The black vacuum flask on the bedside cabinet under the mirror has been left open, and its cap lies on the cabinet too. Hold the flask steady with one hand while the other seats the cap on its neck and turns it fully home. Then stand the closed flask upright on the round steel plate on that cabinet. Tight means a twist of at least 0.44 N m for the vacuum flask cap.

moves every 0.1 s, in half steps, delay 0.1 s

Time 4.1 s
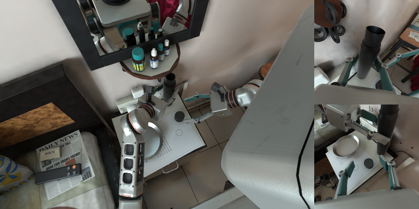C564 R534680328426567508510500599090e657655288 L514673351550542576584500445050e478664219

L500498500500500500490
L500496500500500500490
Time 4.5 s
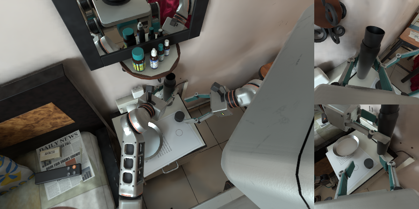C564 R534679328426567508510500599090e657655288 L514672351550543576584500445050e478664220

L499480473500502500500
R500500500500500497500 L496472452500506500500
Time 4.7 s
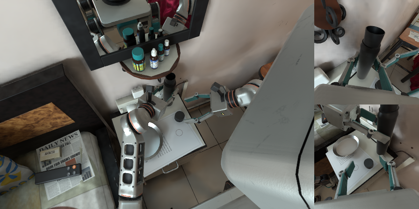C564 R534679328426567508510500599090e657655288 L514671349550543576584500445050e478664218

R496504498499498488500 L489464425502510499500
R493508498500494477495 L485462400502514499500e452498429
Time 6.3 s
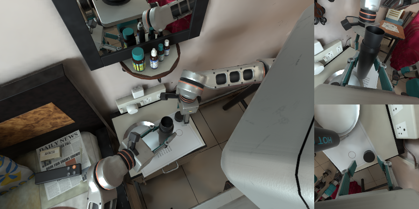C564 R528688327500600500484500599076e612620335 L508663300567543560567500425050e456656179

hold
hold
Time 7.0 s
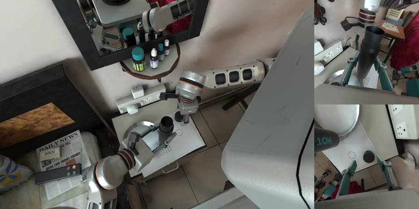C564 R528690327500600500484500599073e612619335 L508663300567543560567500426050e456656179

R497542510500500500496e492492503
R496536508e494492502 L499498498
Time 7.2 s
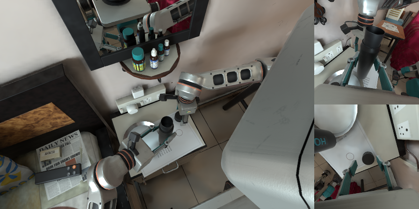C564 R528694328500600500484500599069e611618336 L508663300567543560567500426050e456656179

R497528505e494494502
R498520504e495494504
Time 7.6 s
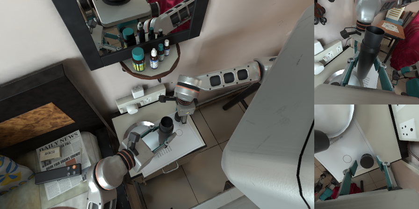C564 R527698329500600500484500599057e610617336 L508663300567543560567500426050e456656179

R498500501500500500460e500494503
R500498500500500500460
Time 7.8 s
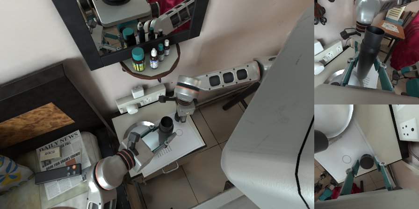C564 R527698329500600500484500599045e609617336 L508663300567543560567500426050e456656179

R500498500500500500460
R500500500500500500490
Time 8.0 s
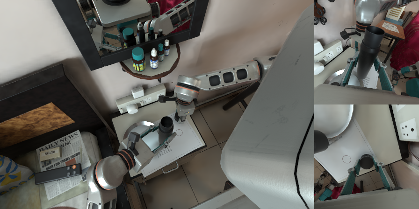C564 R527698329500600500484500599045e609616336 L508663300567543560567500426050e456656179

R500500500500500500490
R502496499500500500490
R500490497
R502470493500498500500
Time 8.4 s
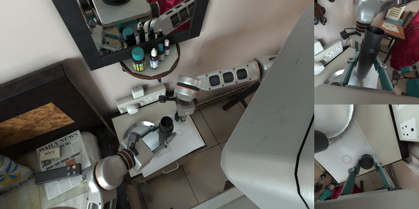C564 R527698329500600500484500599045e610616336 L508663300567543560567500425050e456656179

R503450488500494500500
R500420480500478500500
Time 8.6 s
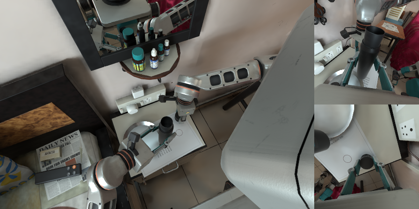C564 R527695329500600500484500599045e610614338 L508663300567543560567500425050e456656179

R495400474498460501500
R487384470499436498500
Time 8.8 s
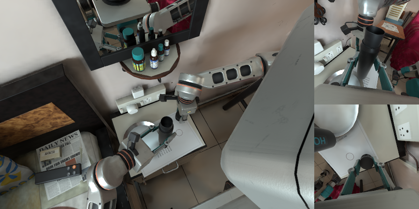C564 R527688327500600501477499597045e610609340 L508663300567543560567500426050e456656179

R481376466499418498500
R476372463499408498500
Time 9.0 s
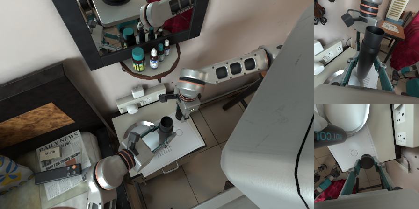C564 R526678324499600501458499591045e608601342 L508663300567543560567500426050e456656179

R476372463499404498500e463398514
R476374466503400498500
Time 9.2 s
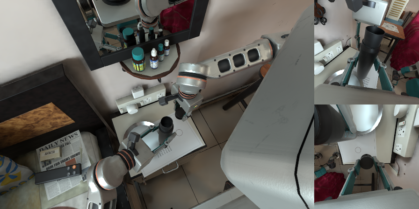C564 R524667321499600501435499576045e605592344 L508663300567542560567500426050e456656179

R475374468507398499500
R472374471514396502500
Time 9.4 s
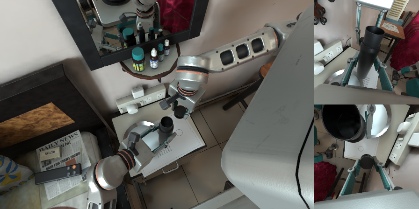C564 R522656318499600502416499553045e601582344 L508663300567543560567500426050e456656179

R472374471515394503500
R471378469515394503500
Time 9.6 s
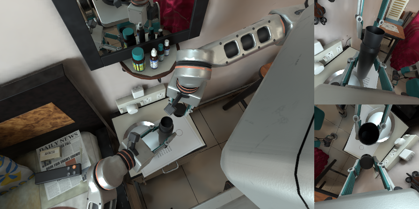C564 R520645316497600506403496525045e599572344 L508663300567542560567500426050e456656179

R471386467517394502500e482402484
R467416452514402499500e468430479
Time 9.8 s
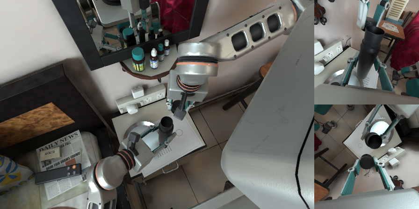C564 R517635313494599509400495493045e597563342 L508663300567542560567500426050e456656179

R465452436510412497500e455452474
R467484432508430497500 L500500500
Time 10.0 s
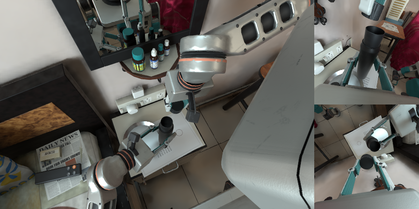C564 R515627309491599511407496464045e594558340 L508663300567543560567500426050e456656179

R470502439505448496500
R482512458503466498500
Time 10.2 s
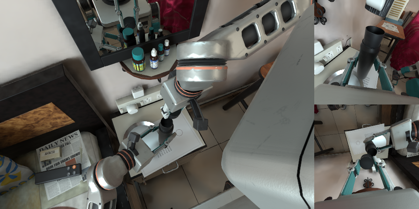C564 R512626303490599512416498446045e590556338 L508663300567543560567500425050e456656179

R489520476
R496516488500492500500
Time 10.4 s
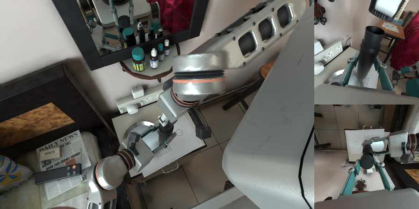C564 R510628299490599512421499438045e587556337 L508663300567543560567500425050e456656179

hold
hold
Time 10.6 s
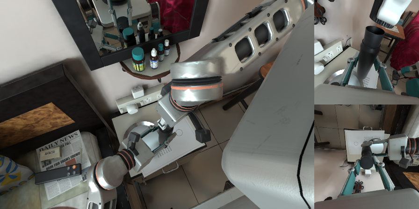C564 R510629298490599512423499437045e587557337 L508663300567543560567500425050e456656179

R500502500
hold
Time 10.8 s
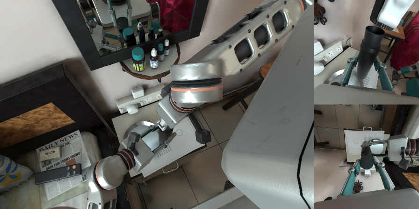C564 R510629298490599511423499437045e587557337 L508663300567543560567500426050e456656179

hold
hold
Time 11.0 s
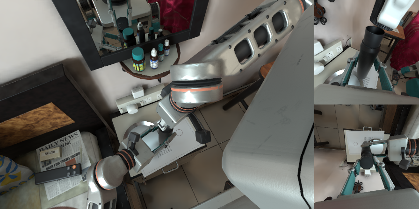C564 R510629298490599511423499437045e587557337 L508663300567543560567500425050e456656179

R498504501
R498508501
R498510501
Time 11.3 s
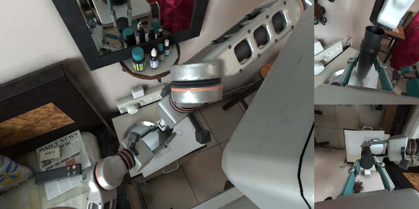C564 R510630298490599511423499437045e587558337 L508663300567543560567500426050e456656179

R498510501
R498510501
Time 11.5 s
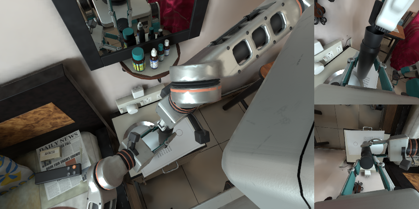C564 R510631298490599511423499437045e587558337 L508663300567543560567500426050e456656179

R498510501
R495508504
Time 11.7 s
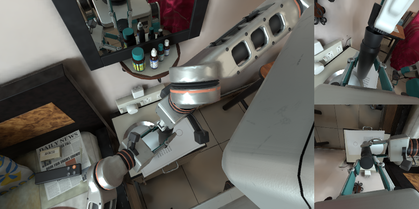C564 R509632299490599512423499437045e586559337 L508663300567543560567500426050e456656179

R495504507
R495502507499500498500
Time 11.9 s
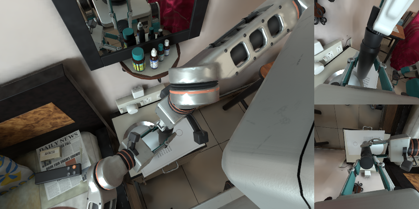C564 R509632299490599512423499437045e586559337 L508663300567543560567500426050e456656179

R495502507495500494500
R497506505490500490500
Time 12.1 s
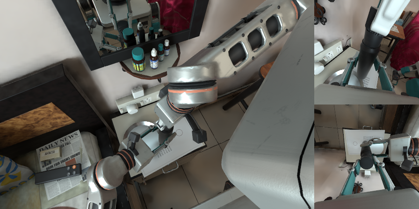C564 R509632300490599511423499437045e586559337 L508663300567543560567500426050e456656179

R495510504486500488500
R497512502486500488500
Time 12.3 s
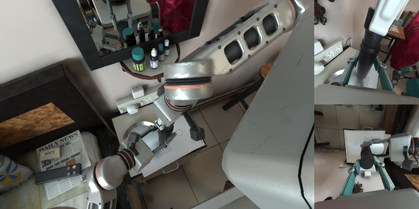C564 R508633300494599508423500437045e585560337 L508663300567543560567500426050e456656179

R498512501488500491500
R502512499492500493500
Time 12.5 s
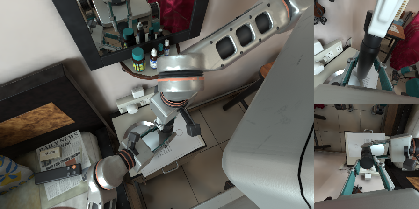C564 R508634300497600503423500437045e584561336 L508663300567543560567500426050e456656179

R503514498495500497500
R502514499
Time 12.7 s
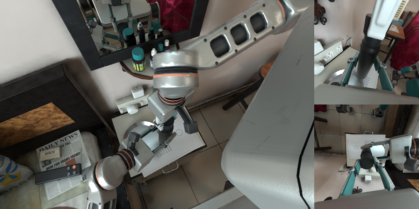C564 R508635300499600501423500437045e584562336 L508663300567543560567500425050e456656179

R500514500
R500514500
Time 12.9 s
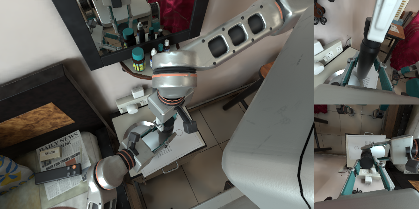C564 R508636300500600500423500437045e584563337 L508663300567543560567500425050e456656179

R500512500
R500510500
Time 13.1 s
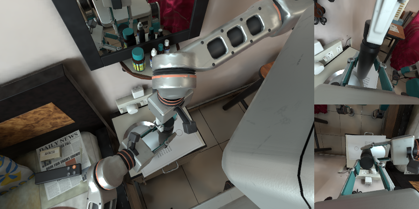C564 R508638300500600500423500437045e584564337 L508663300567543560567500425050e456656179

R502506499
R502504499499500498500
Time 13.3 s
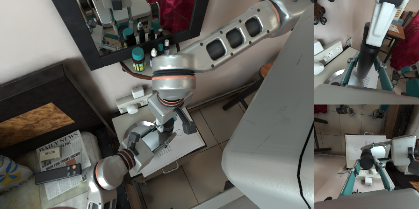C564 R508638300499600500423500437045e584564337 L508663300567543560567500425050e456656179

hold
hold
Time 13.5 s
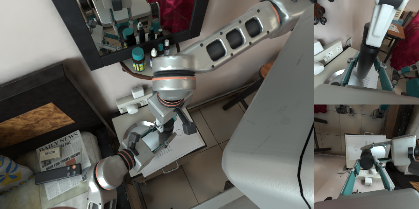C564 R508638300500600500423500437045e584564337 L508663300567543560567500425050e456656179

hold
R500502500500512500500
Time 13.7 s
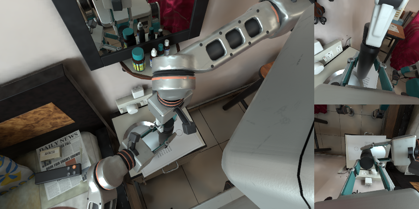C564 R508638300500600500423500437045e584564337 L508663300567543560567500425050e456656179

R500502500500538500500
R500504500500566500500
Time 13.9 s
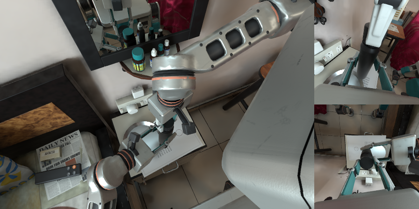C564 R508638300500600500418500442045e584564337 L508663300567543560567500425050e456656179

R502504499499588498500
R502504499499600498500
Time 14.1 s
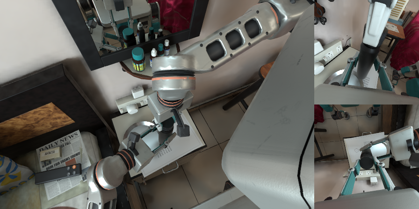C564 R508639300500600500407500463045e584566337 L508663300567543560567500425050e456656179

R502504499499606498500
R502504499500606500500
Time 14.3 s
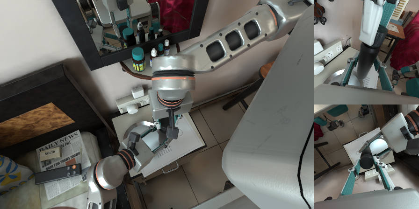C564 R508639300500600500400500493045e584568337 L508663300567543560567500425050e456656179

R500504500500608500500
R500504500500608500500
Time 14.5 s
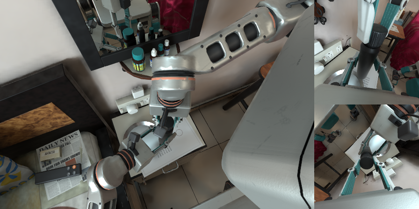C564 R508639300500600500403500524045e584569337 L508663300567543560567500425050e456656179

R500504500499608498500
R500504500500608500500
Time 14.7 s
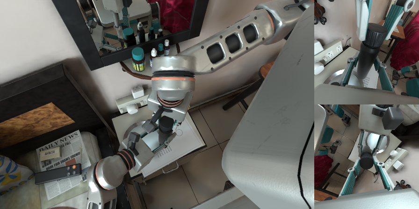C564 R508639300500600500415500553045e584572337 L508663300567543560567500425050e456656179

R502504499500608500500
R502504499500608500500
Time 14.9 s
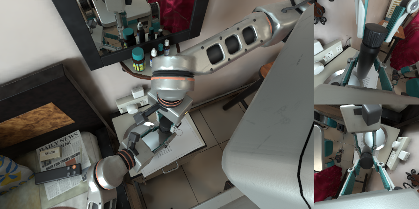C564 R508639300500600500436500577045e584574337 L508663300567543560567500425050e456656179

R500504500500608500500
R500504500500608500500
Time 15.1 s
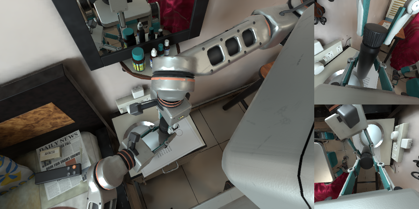C564 R508639300500600500463500593045e584576337 L508663300567543560567500425050e456656179

R500506500500608500500
R500504500500608500500
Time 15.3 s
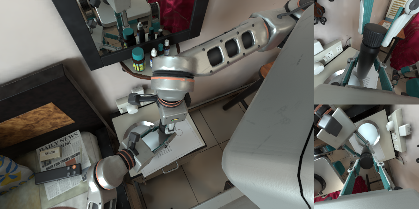C564 R508639300500600500494500600045e584579337 L508663300567543560567500425050e456656179

R500504500500608500500
R500504500500608500500
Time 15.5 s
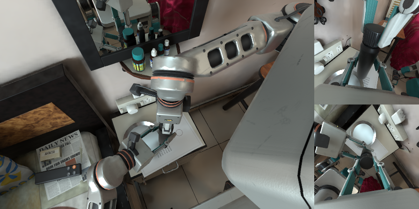C564 R508639300500600500525500597045e584581337 L508663300567543560567500425050e456656179

R500504500500608500500
R500504500500608500500
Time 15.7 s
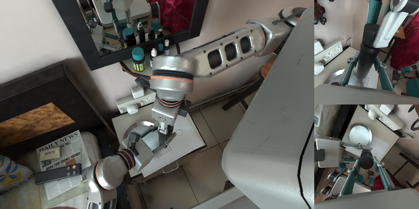C564 R508639300500600500554500584045e583584337 L508663300567543560567500425050e456656179

R500504500500608500500
R500504500500610500500
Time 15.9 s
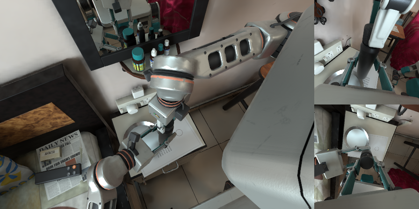C564 R508639300500600500578500563045e583587336 L508663300567543560567500425050e456656179

R500504500500610500500
R500502500500608500500
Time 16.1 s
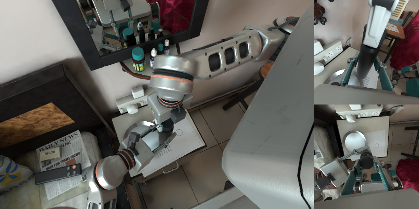C564 R508639300500600500594500535045e583590336 L508663300567543560567500425050e456656179

R500502500500608500500
R500502500500608500500
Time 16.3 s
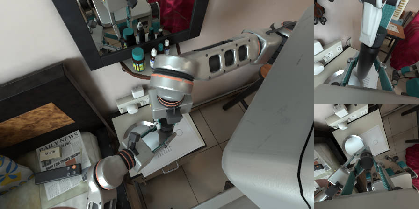C564 R508639300500600500600500504045e583592335 L508663300567543560567500425050e456656179

R500504500500608500500
R500504500500602500500
